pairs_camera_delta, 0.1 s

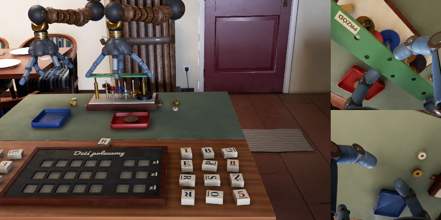R -546 -155 1651, 3 93 38, 84 18 -51, 47, tips 0 -33 163, 146 0 157, 0 34 163, -140 0 163. L -204 -144 1567, 2 92 40, 5 -40 92, 35, tips 0 30 163, 139 0 164, 0 -25 162, -137 0 164. Base. Camera 1337, -3 -93 -37

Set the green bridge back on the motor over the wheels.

R: position x=+0 y=+0 z=+0 grip=+1 thumb thumb_x=+0 thumb_y=+0 thumb_z=+1 index index_x=+0 index_y=+0 index_z=+0 middle middle_x=+0 middle_y=+0 middle_z=+0 ring ring_x=-6 ring_y=+0 ring_z=-6 | L: position x=+0 y=+4 z=+2 rotation rx=+0.0 ry=-0.1 rz=+0.0 grip=-15 thumb thumb_x=+0 thumb_y=-15 thumb_z=-10 index index_x=-8 index_y=+0 index_z=+6 middle middle_x=+0 middle_y=+24 middle_z=-18 ring ring_x=+7 ring_y=+0 ring_z=+5 | base forward=+0 left=+0 turn_left=+0.0
